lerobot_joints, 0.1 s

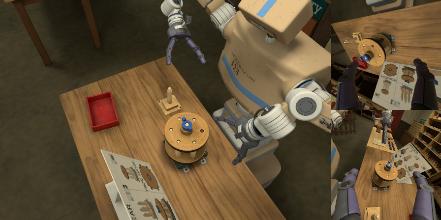R joints 157 58 -130 132 -6 22 -172, 336 -84 331, 21 90 -38, 95 -9 31, 126, tips 0 -74 146, 0 74 147. L joints 153 50 -112 111 -69 45 70, 365 238 272, 17 -41 -90, 7 91 -40, 126, tips 0 75 146, 0 -74 147. Torso joints 384. Base. Camera 719 543 1044, -25 -53 -81, -89 45 -2
{"right_j1.pos": 156.6, "right_j2.pos": 57.7, "right_j3.pos": -130.3, "right_j4.pos": 131.9, "right_j5.pos": -6.2, "right_j6.pos": 21.6, "right_j7.pos": -172.2, "right_grip.pos": 100, "right_thumb_x.pos": 0.0, "right_thumb_y.pos": -74.4, "right_thumb_z.pos": 146.1, "right_index_x.pos": 0.0, "right_index_y.pos": 73.6, "right_index_z.pos": 146.7, "left_j1.pos": 153.4, "left_j2.pos": 50.3, "left_j3.pos": -112.5, "left_j4.pos": 110.9, "left_j5.pos": -69.1, "left_j6.pos": 45.5, "left_j7.pos": 70.3, "left_grip.pos": 100, "left_thumb_x.pos": 0.0, "left_thumb_y.pos": 74.6, "left_thumb_z.pos": 146.0, "left_index_x.pos": 0.0, "left_index_y.pos": -74.1, "left_index_z.pos": 146.5, "t1.pos": 384.0, "forward.pos": 0.0, "left.pos": 0.0, "turn_left.pos": 0.0}

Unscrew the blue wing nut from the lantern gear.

{"right_j1.pos": 156.6, "right_j2.pos": 57.7, "right_j3.pos": -130.3, "right_j4.pos": 131.9, "right_j5.pos": -6.2, "right_j6.pos": 21.6, "right_j7.pos": -172.2, "right_grip.pos": 100, "right_thumb_x.pos": 0.0, "right_thumb_y.pos": -74.4, "right_thumb_z.pos": 146.1, "right_index_x.pos": 0.0, "right_index_y.pos": 73.6, "right_index_z.pos": 146.8, "left_j1.pos": 153.2, "left_j2.pos": 49.2, "left_j3.pos": -112.8, "left_j4.pos": 110.0, "left_j5.pos": -69.3, "left_j6.pos": 46.0, "left_j7.pos": 68.5, "left_grip.pos": 92, "left_thumb_x.pos": 0.0, "left_thumb_y.pos": 62.6, "left_thumb_z.pos": 146.0, "left_index_x.pos": 0.0, "left_index_y.pos": -62.1, "left_index_z.pos": 146.5, "t1.pos": 384.0, "forward.pos": 0.0, "left.pos": 0.0, "turn_left.pos": 0.0}
